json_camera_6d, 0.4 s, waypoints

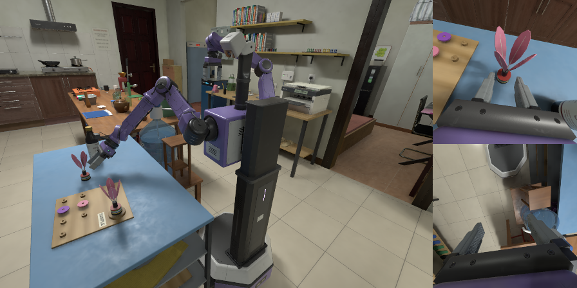R -25 -414 1225, -4 90 42, -79 23 -56, 94. L -624 102 975, -63 76 -17, -62 -36 70, 44. Base. Camera 604, 4 -90 -42
{"right": {"position": [-0.025, -0.414, 1.225], "rotation": [0.609, 0.358, -0.708, -0.793, 0.231, -0.564], "gripper": 0.094}, "left": {"position": [-0.624, 0.102, 0.975], "rotation": [-0.470, -0.540, -0.699, -0.622, -0.359, 0.696], "gripper": 0.044}, "base": [0.000, 0.000, 0.000]}

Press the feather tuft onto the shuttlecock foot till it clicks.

{"right": {"position": [-0.025, -0.414, 1.225], "rotation": [0.609, 0.358, -0.708, -0.792, 0.230, -0.565], "gripper": 0.094}, "left": {"position": [-0.579, 0.034, 0.980], "rotation": [-0.471, -0.538, -0.699, -0.623, -0.358, 0.695], "gripper": 0.044}, "base": [0.000, 0.000, 0.000]}
